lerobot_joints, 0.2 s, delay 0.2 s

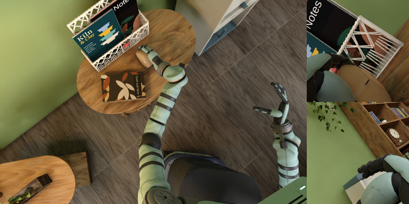R joints 12 16 -11 129 44 -12 53, 506 -93 279, 43 90 9, 82 -43 38, 81, tips 13 -10 103, 18 89 104, 3 90 105. L joints 47 17 -10 73 -19 -91 94, 674 344 51, 20 49 -85, -62 -61 -50, 81, tips 13 9 103, 17 -94 100, 3 -94 102. Torso joints 94. Camera 351 281 1047, 12 1 -99, 11 -99 0
{"right_j1.pos": 12.2, "right_j2.pos": 15.8, "right_j3.pos": -11.3, "right_j4.pos": 129.1, "right_j5.pos": 44.3, "right_j6.pos": -12.0, "right_j7.pos": 52.7, "right_grip.pos": 100, "right_thumb_x.pos": 12.6, "right_thumb_y.pos": -10.3, "right_thumb_z.pos": 103.3, "right_index_x.pos": 17.8, "right_index_y.pos": 89.0, "right_index_z.pos": 104.3, "right_middle_x.pos": 3.4, "right_middle_y.pos": 89.6, "right_middle_z.pos": 105.3, "left_j1.pos": 46.9, "left_j2.pos": 16.6, "left_j3.pos": -10.0, "left_j4.pos": 72.9, "left_j5.pos": -18.6, "left_j6.pos": -91.2, "left_j7.pos": 94.2, "left_grip.pos": 100, "left_thumb_x.pos": 12.5, "left_thumb_y.pos": 8.8, "left_thumb_z.pos": 103.2, "left_index_x.pos": 17.3, "left_index_y.pos": -93.8, "left_index_z.pos": 99.9, "left_middle_x.pos": 3.3, "left_middle_y.pos": -93.7, "left_middle_z.pos": 102.5, "t1.pos": 94.5}

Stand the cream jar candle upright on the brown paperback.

{"right_j1.pos": 12.1, "right_j2.pos": 15.9, "right_j3.pos": -11.5, "right_j4.pos": 129.0, "right_j5.pos": 44.3, "right_j6.pos": -11.7, "right_j7.pos": 52.6, "right_grip.pos": 100, "right_thumb_x.pos": 12.6, "right_thumb_y.pos": -10.3, "right_thumb_z.pos": 103.3, "right_index_x.pos": 17.8, "right_index_y.pos": 89.0, "right_index_z.pos": 104.3, "right_middle_x.pos": 3.4, "right_middle_y.pos": 89.6, "right_middle_z.pos": 105.3, "left_j1.pos": 45.9, "left_j2.pos": 17.3, "left_j3.pos": -9.4, "left_j4.pos": 77.8, "left_j5.pos": -16.5, "left_j6.pos": -93.3, "left_j7.pos": 93.1, "left_grip.pos": 92, "left_thumb_x.pos": 13.8, "left_thumb_y.pos": -32.5, "left_thumb_z.pos": 102.7, "left_index_x.pos": 16.6, "left_index_y.pos": -69.7, "left_index_z.pos": 104.7, "left_middle_x.pos": 3.4, "left_middle_y.pos": -77.3, "left_middle_z.pos": 104.1, "t1.pos": 95.4}
